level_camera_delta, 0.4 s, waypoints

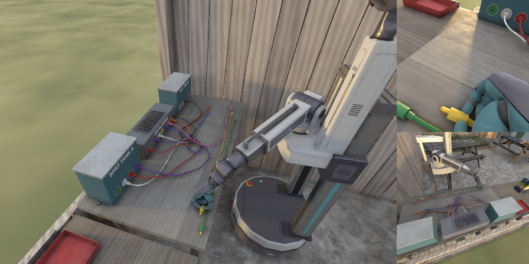R 35 893 542, 8 89 -44, -95 21 24, 0, tips 18 35 105, 19 58 103, 7 33 79, -8 30 72, -16 31 63. Base. Camera 902, 1 62 78, 100 -2 0

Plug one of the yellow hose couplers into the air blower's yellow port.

R493418519500500500501t502515489i503487492m500499494r500498494l500499496 B500500500
